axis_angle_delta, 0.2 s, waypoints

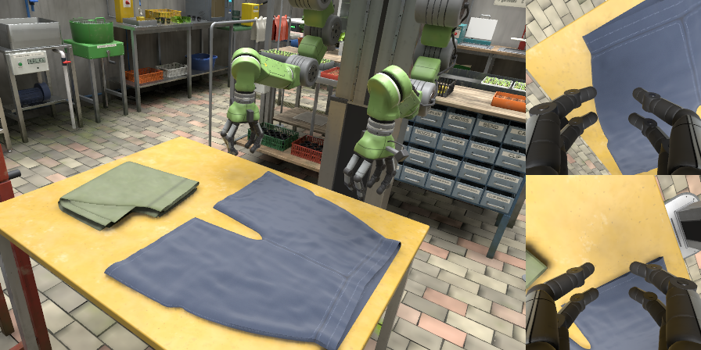R 381 -215 110, 0 0 -100, -88 47 0, 42, tips 18 -30 146, 18 28 146, -18 28 146, -18 -28 146. L 424 200 140, 0 -1 -100, 88 -48 1, 43, tips 18 31 146, 18 -28 146, -18 -28 146, -18 28 146. Base. Camera 1296 437 593, -76 -47 -45, -56 83 7

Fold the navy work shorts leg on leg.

right position: -1.0 2.1 -0.7; rotation: 0.05 -0.04 1.00 7.5; gripper: 4.8; thumb: 0.0 -0.1 0.0; index: 0.0 0.4 0.1; middle: 0.0 0.4 0.1; ring: 0.0 -0.4 0.1
left position: 0.3 2.5 -1.4; rotation: 0.05 0.06 1.00 7.5; gripper: 4.8; thumb: 0.0 0.1 0.0; index: 0.0 -0.4 0.0; middle: 0.0 -0.4 0.0; ring: 0.0 0.4 0.0
base: 0.0 0.0 0.0
